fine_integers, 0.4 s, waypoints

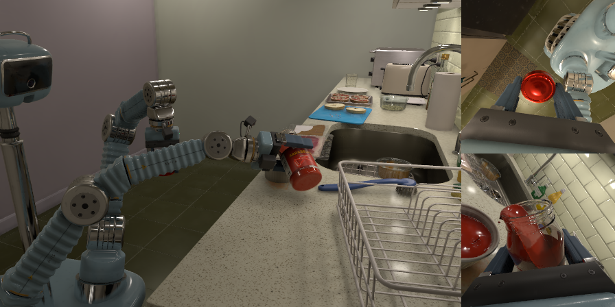R 673 204 1005, 89 42 -17, 34 -36 87, 79. L 280 219 920, 1 0 -100, -91 -42 0, 59. Camera 728 -675 1315, -25 91 -33, 96 27 1
67308,20409,100526,15415,14817,17048,7919,27987,21907,91961,26505,-16860,116,5922

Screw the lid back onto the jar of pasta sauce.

67194,20377,100840,15715,14694,17176,6929,27974,21903,91971,26520,-16869,106,4948
